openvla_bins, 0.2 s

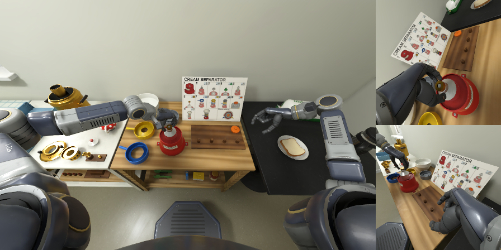R 341 8 601, -49 74 46, -52 -67 53, 32, tips 15 14 124, 15 79 125, 6 44 74, -10 40 66, -21 39 60. L -100 10 658, 0 61 79, -72 55 -43, 36, tips 15 -21 125, 24 -72 125, 6 -72 126, -10 -40 66, -22 -39 60. Base. Head 0 52. Camera 713, 0 -61 -79

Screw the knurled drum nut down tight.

128 128 128 128 128 128 85 128 128 128 128 128 128 128 128 128 128 128 128 128 128 128 128 128 128 128 100 90 95 128 128 128 128 128 128 128 128 128 128 128 128 128 128 128 128 128 128 128 128
